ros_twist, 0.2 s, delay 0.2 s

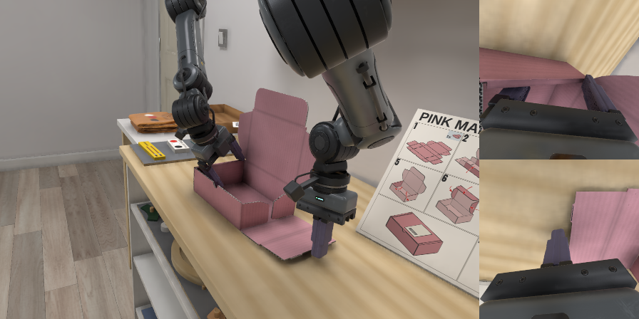R 324 -262 25, -4 -6 -100, -33 94 -5, 0. L 307 104 52, 58 13 -81, 76 27 59, 86. Base. Camera -92 -693 402, 45 83 -34, 89 -46 6

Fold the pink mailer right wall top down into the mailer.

right_twist: {linear: {x: 0.008, y: -0.003, z: -0.013}, angular: {x: 0.00, y: -0.01, z: 0.04}}
right_gripper: {position: 0.000}
left_twist: {linear: {x: 0.000, y: 0.000, z: 0.000}, angular: {x: 0.00, y: 0.00, z: 0.00}}
left_gripper: {position: 0.083}
cmd_vel: {linear: {x: 0.000, y: 0.000}, angular: {z: 0.00}}
